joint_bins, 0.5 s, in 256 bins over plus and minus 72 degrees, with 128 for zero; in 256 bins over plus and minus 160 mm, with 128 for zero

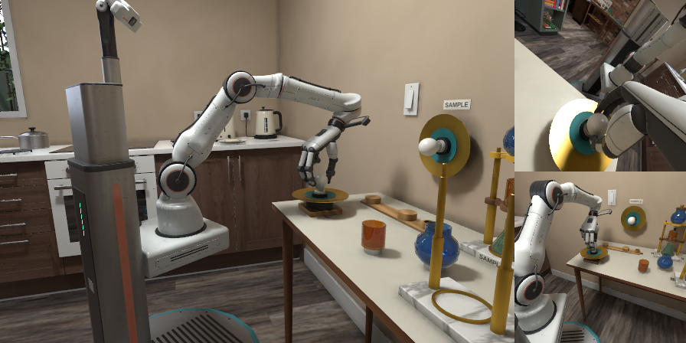R joints 28 31 74 -64 147 115, 480 -263 117, -1 -1 -100, -93 37 0, 46, tips 17 33 176, 34 101 178, 9 101 178, -14 61 80, -31 59 73. Torso joints 332. Base. Camera -427 -929 366, 66 73 -19, 74 -68 -3

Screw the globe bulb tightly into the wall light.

133 129 126 141 129 148 57 131 128 128 128 128 128 128 128 128 128 128 128 128 128 128 128 128 128 128
